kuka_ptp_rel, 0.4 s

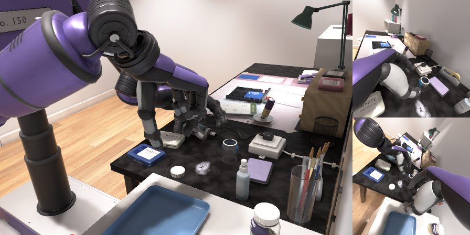R joints 74 15 -40 67 76 -91 -42, 888 -101 229, 0 0 -100, 15 99 0, 68, tips 27 36 217, 41 130 219, 11 130 218, -17 71 114, -37 69 103. L joints 40 11 -48 105 -29 -109 126, 857 196 105, 73 -7 -68, -16 -98 -7, 87, tips 26 -25 218, 41 -139 219, 11 -139 220, -17 -70 115, -38 -68 104. Torso joints 397. Camera 1272 -627 575, -51 75 -42, 84 54 -5

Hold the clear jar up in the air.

R: PTP_REL {A1 1.34, A2 -2.33, A3 -0.62, A4 -6.09, A5 2.26, A6 -2.50, A7 -9.58}
R: GRIP(75.6)
L: PTP_REL {A1 -0.31, A2 -5.14, A3 1.11, A4 -8.16, A5 -4.69, A6 0.81, A7 9.32}
L: GRIP(87.7)
